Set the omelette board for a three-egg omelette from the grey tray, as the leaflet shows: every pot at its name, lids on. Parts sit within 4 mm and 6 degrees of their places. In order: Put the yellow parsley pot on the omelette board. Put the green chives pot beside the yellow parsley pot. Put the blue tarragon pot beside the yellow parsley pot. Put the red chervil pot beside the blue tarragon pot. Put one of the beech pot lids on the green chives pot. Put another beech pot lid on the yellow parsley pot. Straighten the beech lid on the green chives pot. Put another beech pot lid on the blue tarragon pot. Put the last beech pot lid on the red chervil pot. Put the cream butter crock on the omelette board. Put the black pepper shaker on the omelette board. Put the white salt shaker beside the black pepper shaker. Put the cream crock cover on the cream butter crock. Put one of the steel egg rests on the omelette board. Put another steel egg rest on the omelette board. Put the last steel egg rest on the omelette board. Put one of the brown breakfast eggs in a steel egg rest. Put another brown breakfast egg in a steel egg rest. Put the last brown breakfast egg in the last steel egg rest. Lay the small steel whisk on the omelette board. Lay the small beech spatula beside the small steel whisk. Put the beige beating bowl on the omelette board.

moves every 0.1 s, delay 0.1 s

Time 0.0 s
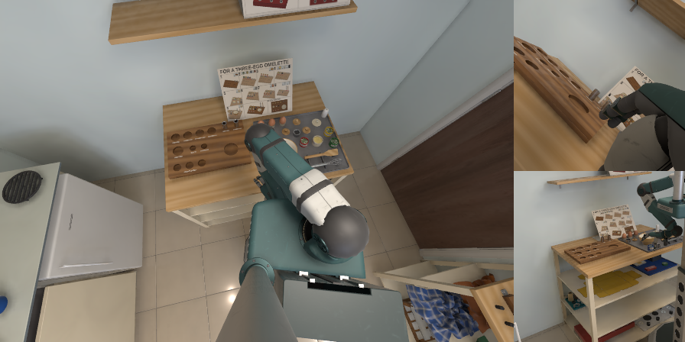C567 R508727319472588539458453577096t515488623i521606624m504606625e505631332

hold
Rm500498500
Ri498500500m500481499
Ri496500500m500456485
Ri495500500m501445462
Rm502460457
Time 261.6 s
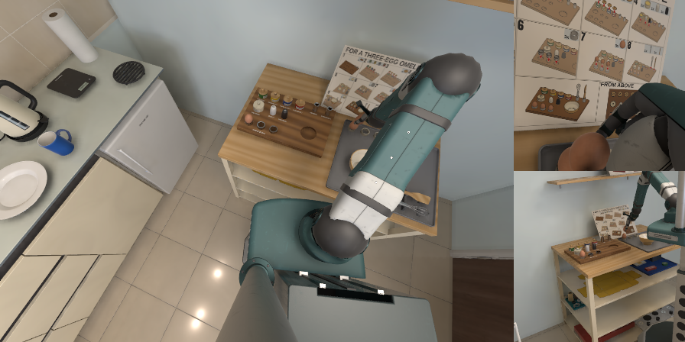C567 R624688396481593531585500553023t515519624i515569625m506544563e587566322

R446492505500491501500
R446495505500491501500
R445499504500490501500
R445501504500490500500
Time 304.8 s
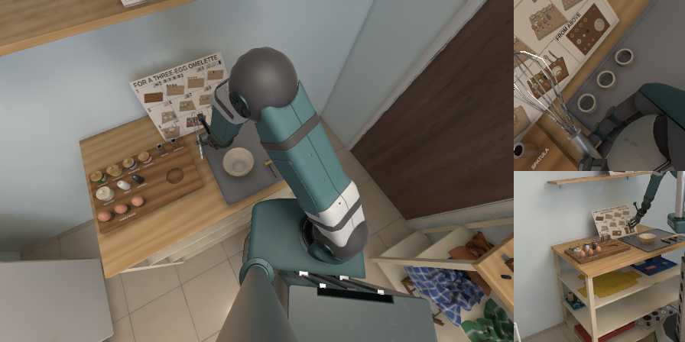C567 R443676356416555502544564563010t515533624i521558625m504558625e505553304

R465502506515490507500
R464502506515490507500
R464503506515490506500
R464503506515491506500
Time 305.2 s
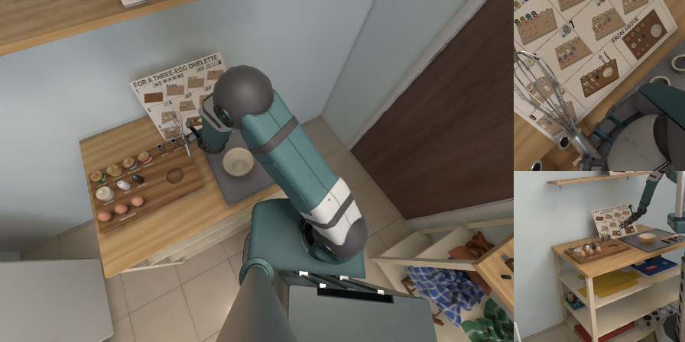C567 R425677359411545499524550583010t515533624i521558625m504558625e497562307

R463503506515492507500
R463503506516492507500
R463503506516492507500
R463502507516493507500
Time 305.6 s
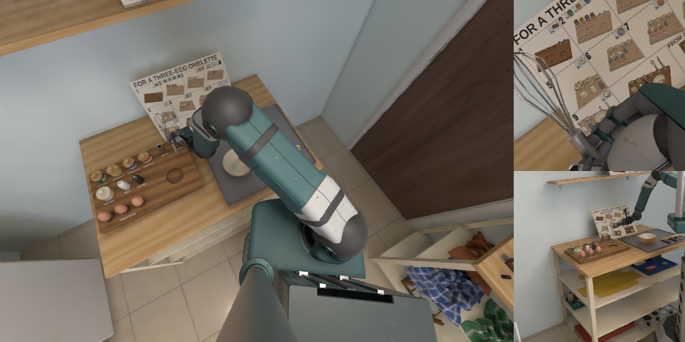C567 R409678361407537497509530595010t515533624i521558625m504558625e490573308

R463502507516494506500
R466503506515494506500
R472503506513496506500
R480502504510497504500
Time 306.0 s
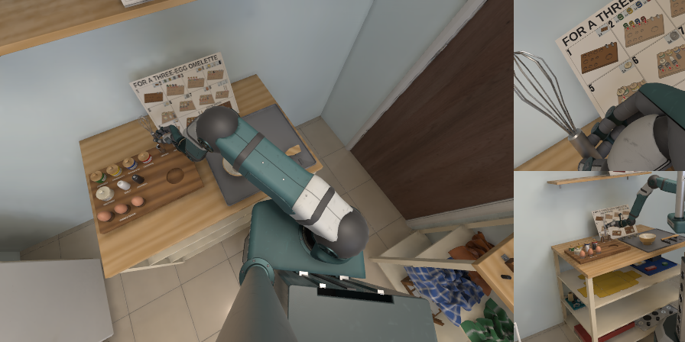C567 R393678363405530495498509600010t515533624i521558625m504558625e483587309

R487501503507498503500
R494500502
hold
hold
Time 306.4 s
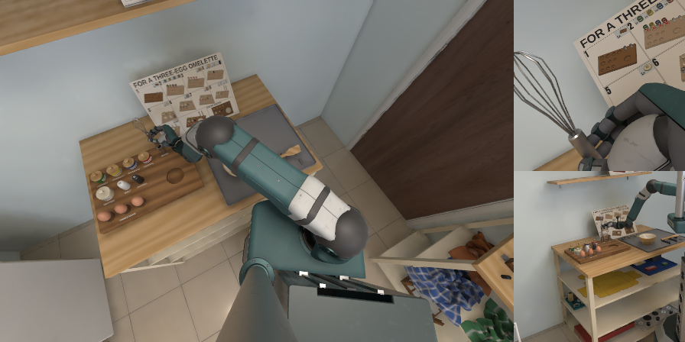C567 R388678364404527495495500600010t515533624i521558625m504558625e481594309

hold
hold
hold
R501500501
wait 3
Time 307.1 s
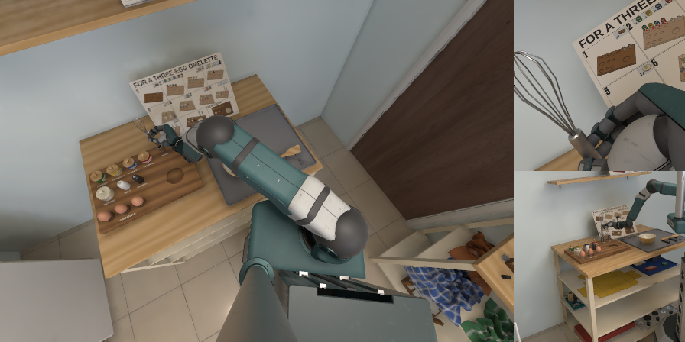C567 R388679365404527496496500600010t515533624i521558625m504558625e481594310

hold
R500501501500500499500
R500502501500500498500t502518494m501493496
R500502500500500498500
R500502500
R501502500500500499500
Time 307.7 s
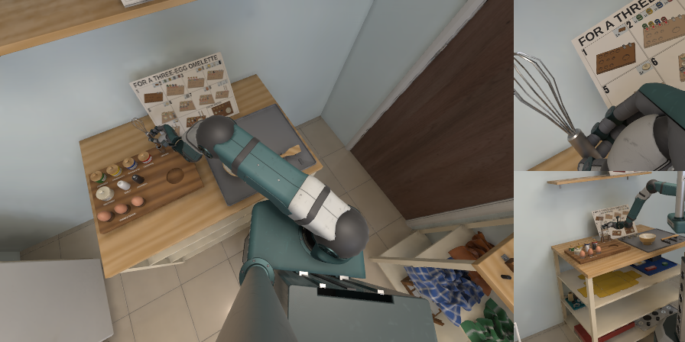C567 R388679365404529495495500600010t515533624i521558625m505558625e481594310

R501502500
R500502500
R500502500
R500502499
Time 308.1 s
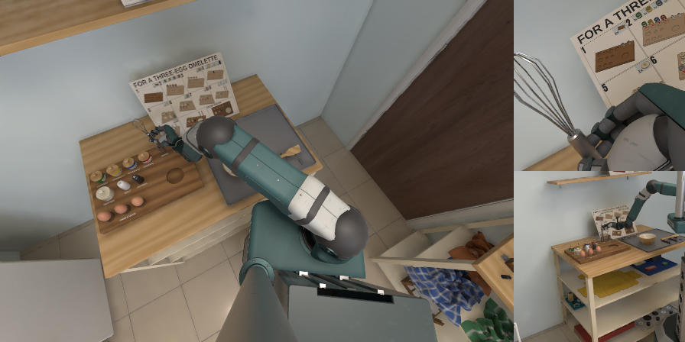C567 R388680365405530495495501600010t515533624i521558625m505558625e481595310

R501502500
R501502500
R500503500
R500505500
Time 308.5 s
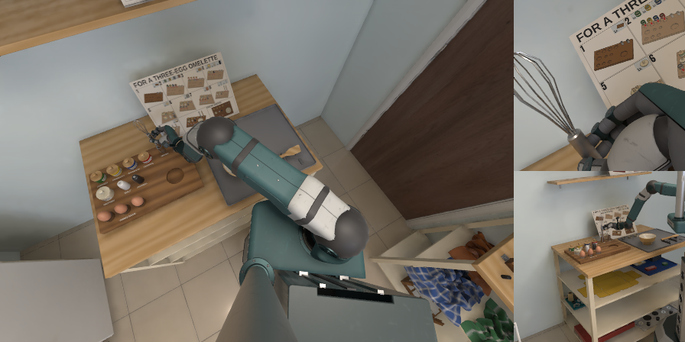C567 R388682365405530495495501600010t515533624i521558625m505558625e481596310

R500506500
R501505500i499489496m500494498
R501505500
R501505500
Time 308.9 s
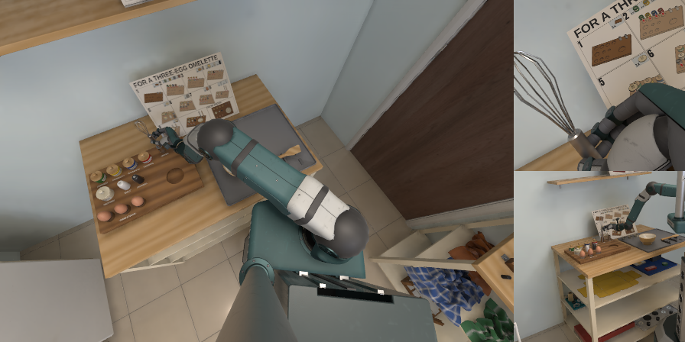C567 R388684365405530495495501600010t515533624i521558625m505558625e481598310

R500506500
R500506500
R500505500
R500504500
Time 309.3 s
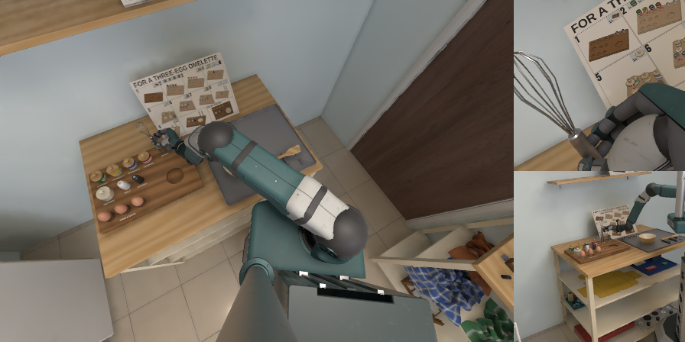C567 R388687365405530495495501600010t515533624i521558625m505559625e480600310

R501505500
R501506500
R501506500
R500506500
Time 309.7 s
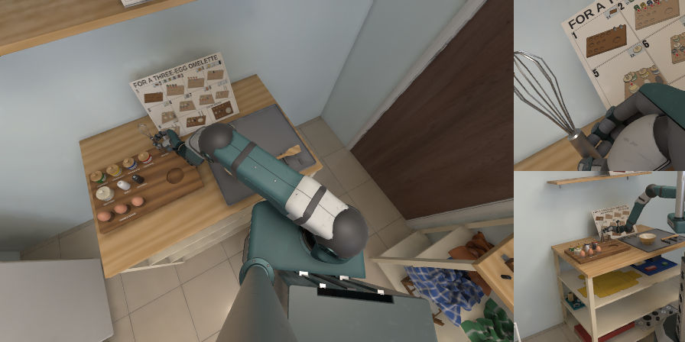C567 R388689365405530495495501600010t515533624i521558625m505559625e480602310

R500505500
R500505500
R501506500
R501506500
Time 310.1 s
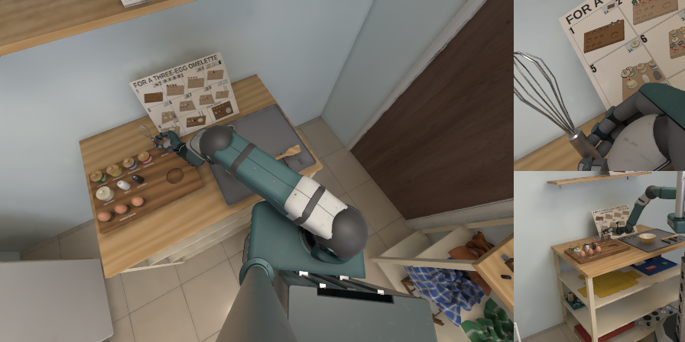C567 R388691365405530495495501600010t515533624i521558625m505559625e480605310

R500504500
hold
hold
Rt502515496i499490497m500494498
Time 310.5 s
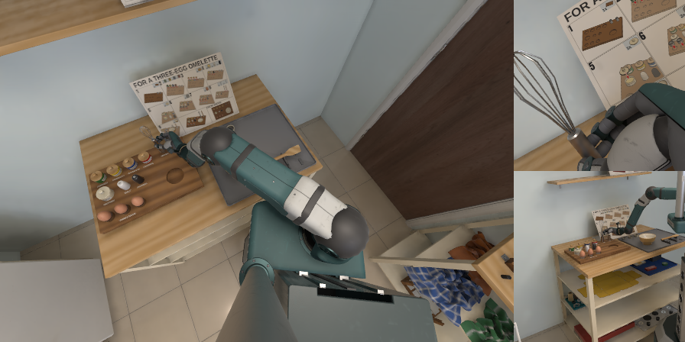C567 R388692365405529495495500600010t516533624i521558625m505559625e480606311

R501501500t501506499i500496499m500498499
R501500500t500499500i500501500m500501500
Rt500497500i500503500m500503500
R500499500t500496500i500505500m500505500
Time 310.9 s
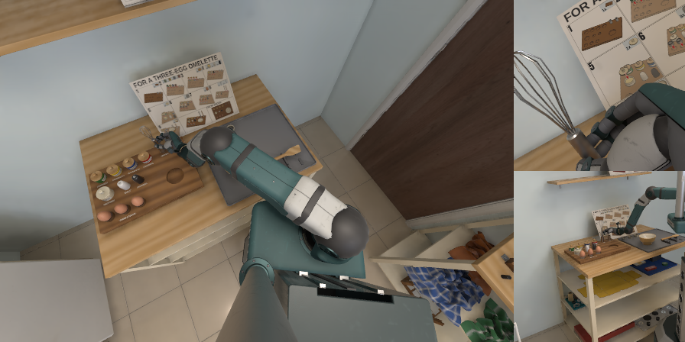C567 R388692365405530495495500600013t516531624i522559626m505560626e480606311

R501498500t499493500i500509500m500509500
R507497500t499495500i500507500
R514495500500501500500t500498500m499504500
R521487500500502500500
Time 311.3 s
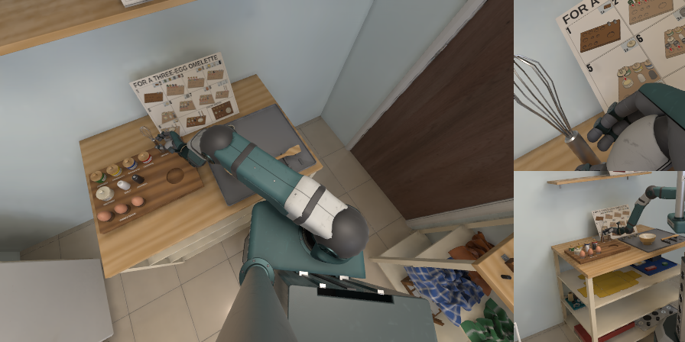C567 R390692365405530496496501600028t515525624i522568625m505568625e480605311

R527479500499503500500
R528477500494504498500
R527482499488504495500
R526490498484505494500
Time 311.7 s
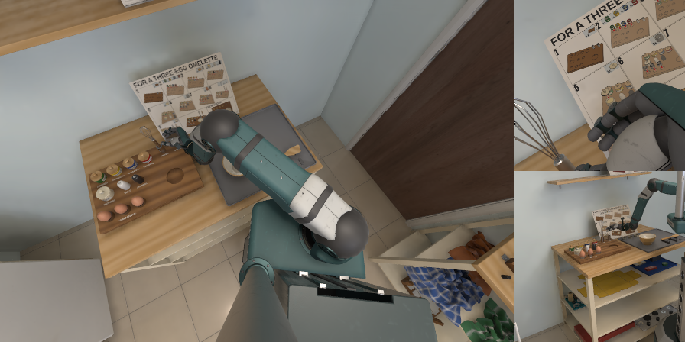C567 R401684365405532499501506600028t515526624i522568625m504569626e483593312

R527496498483506493500
R528500498483506493500
R528501498484507493500
R527500498484507493500
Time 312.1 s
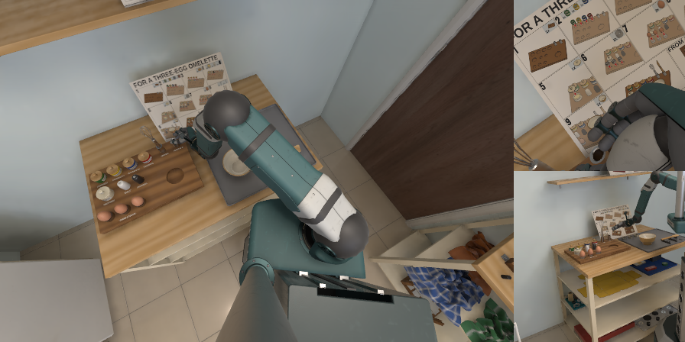C567 R413683364408540498511530595028t515526624i522568625m504568626e489578311

R527500499484508493500
R527500499484508493500
R528500499485509492500
R528500499485509492500
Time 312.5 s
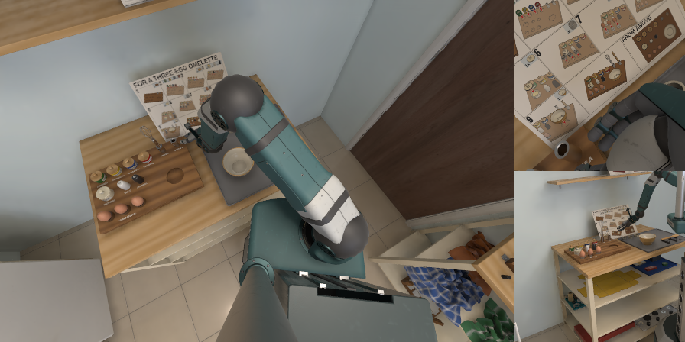C567 R424683364412548499524547585028t515526624i522568625m504569626e494569311

R527501499485509493500
R527501499485510493500
R527500499486510493500
R527500499486510492500
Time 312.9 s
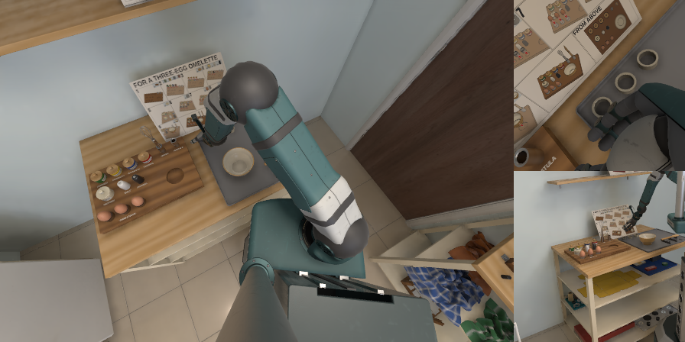C567 R436684363418557500541560568028t515526624i522568625m504569626e500563310

R527501499486511492500
R526501500486511492500
R526501499487511492500
R526500500487511492500
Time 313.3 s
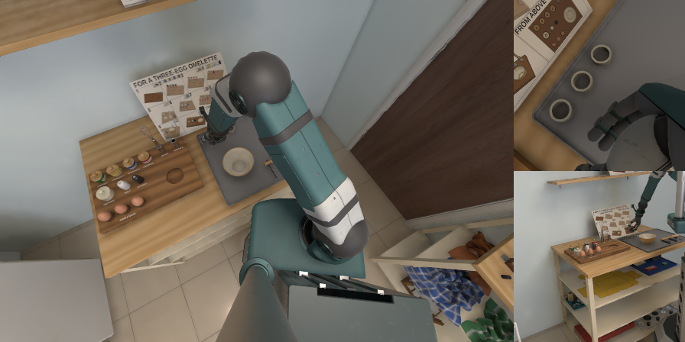C567 R447685363424565500558567547028t515526624i522568625m504568626e504559310

R526500500487512492500
R526501500487512492500
R526501499488512492500
R525501499488512492500
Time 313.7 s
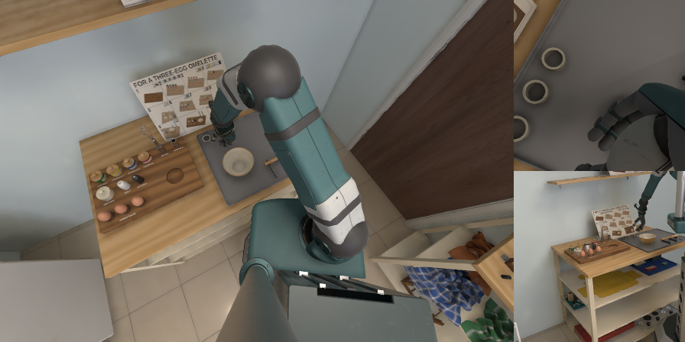C567 R460685362433575499573565520028t515526624i522568625m504569626e508557311

R525500500488512491500
R525501499488511491500
R525501499488512491500
R525501499489512491500
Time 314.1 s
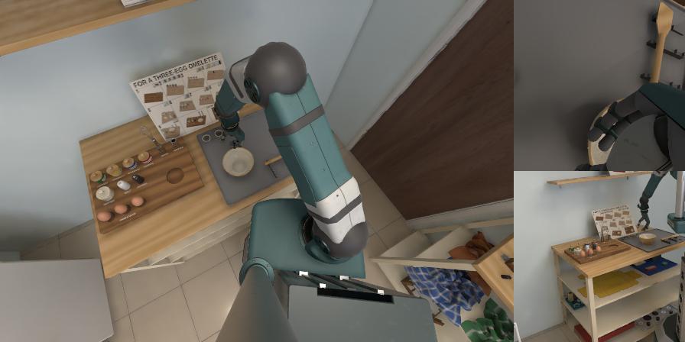C567 R471686362443582497582557495028t515526624i522568625m504569626e510558314

R524501499489512491500
R524501499489512491500
R524502499489512491500
R523501499489512490500
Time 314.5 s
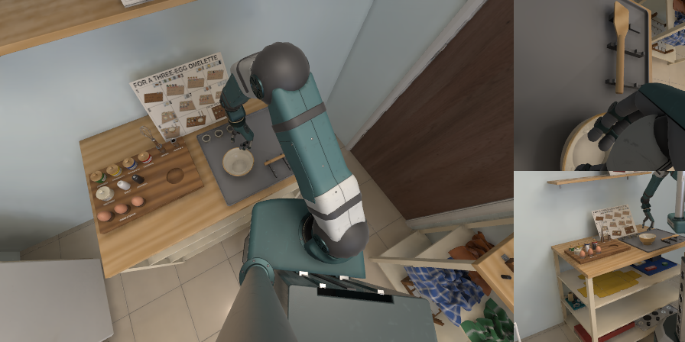C567 R482686361453588492586543472028t515526624i522568625m504568626e513561319

R523501499489513490500
R523501499489512490500
R524502499489512490500
R523502499489512490500
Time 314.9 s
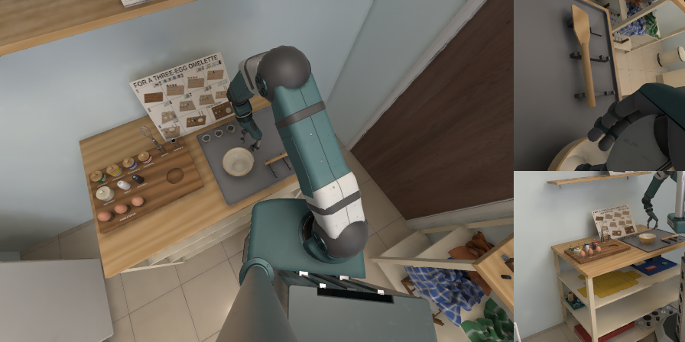C567 R493687361465592485584524451028t515526624i522568625m504569626e515566324

R524502499489512490500
R524502499489512490500
R523502500489511490500
R523502500489511489500
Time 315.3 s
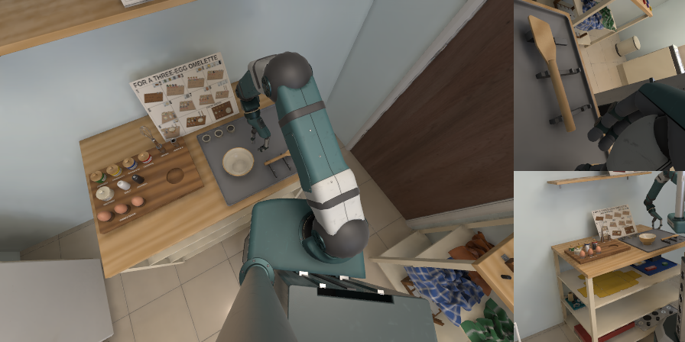C567 R504688360476594475575502434028t515526624i522568625m504569626e518573330

R523502499489511489500
R524503499489511489500
R524503500489511489500
R524505500489510489500
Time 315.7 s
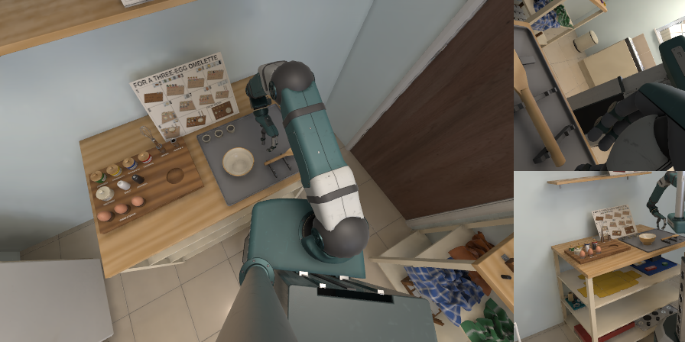C567 R515688360486592463562479424028t515526624i522568625m504569626e522582336

R524507500489510490500
R522509499490509491500
R519511499491508492500
R513513499493505494500
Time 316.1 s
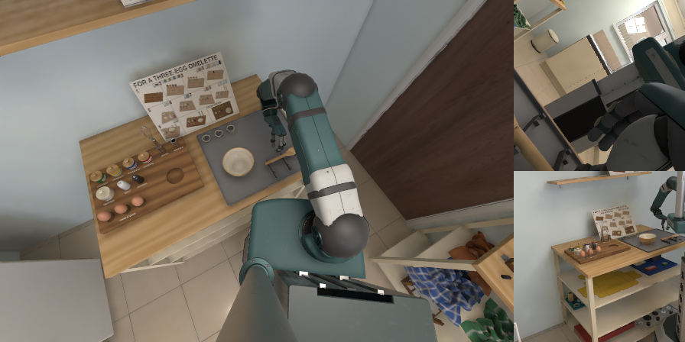C567 R525691359492587451546460421028t515526624i522568625m504569626e528594342

R507513500496503496500
R502508500
hold
hold
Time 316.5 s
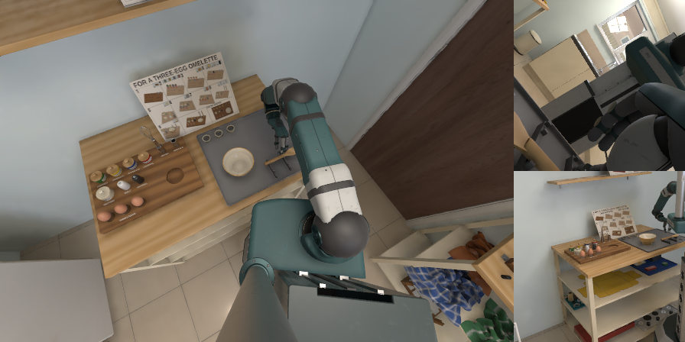C567 R528695359495584447541453422028t515526624i522568625m504568626e530603344

R500500500
hold
hold
R500500499
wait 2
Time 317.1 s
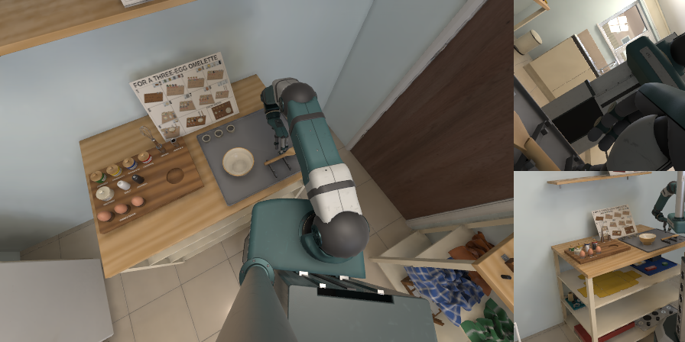C567 R528695359495585447541453422028t515526624i522568625m504568626e530603344

hold
R500505500
R500511499
R501518498
R501523498
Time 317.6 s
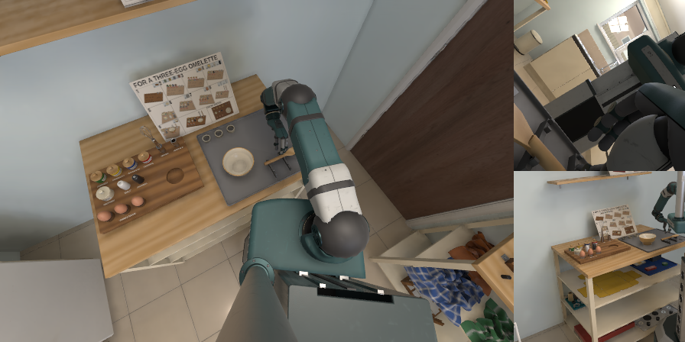C567 R528698359495585447541453422028t515526624i522568625m504568626e530605344

R502523496
R503519495
R503513495
R502508496500500500500
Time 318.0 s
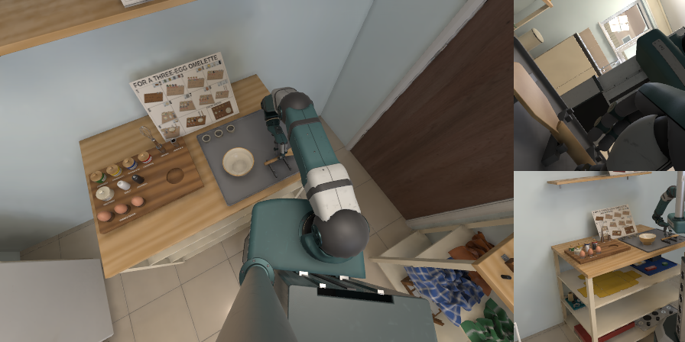C567 R529707357494584447541453422028t515526624i522568625m504568626e530612344

R501504498
hold
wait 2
Rt500505500i500495500m500494500
hold
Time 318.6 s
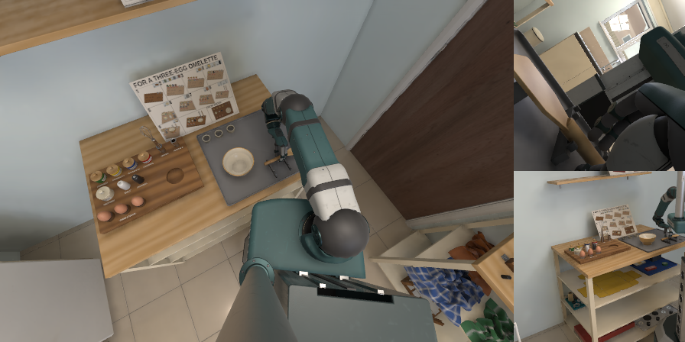C567 R529709356494584447541453421028t515526624i522568625m504568626e531614344

Rt500505500i500494500m500494500
Rt500504500i500494500m500494500
Rt500504500i500494500m500494500
Rt500504500i500494500m500494500
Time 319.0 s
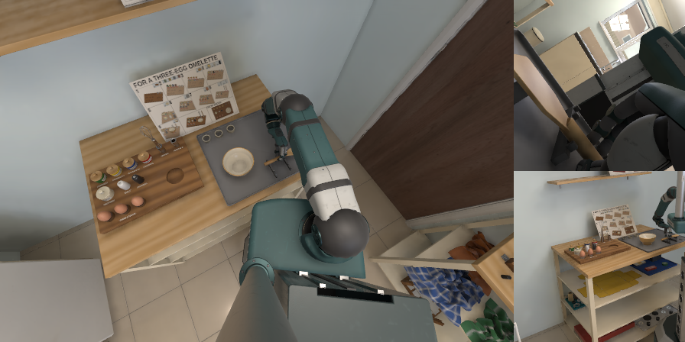C567 R529709356494584447541453421015t516531624i522561626m504561626e531614344

Rt500503499i499497499m500498499
Rt501511496i499493497m501497497
Rt501518493i499489495m501495496
Rt501520493i499488495m500494497
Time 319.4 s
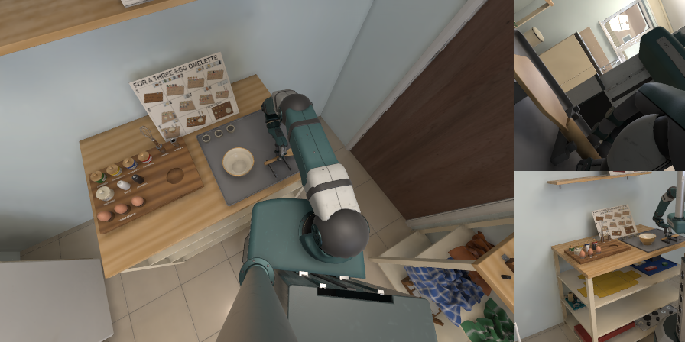C567 R529709356494584447541453421012t516531625i521559626m504559626e531613344

hold
hold
hold
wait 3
R499493503
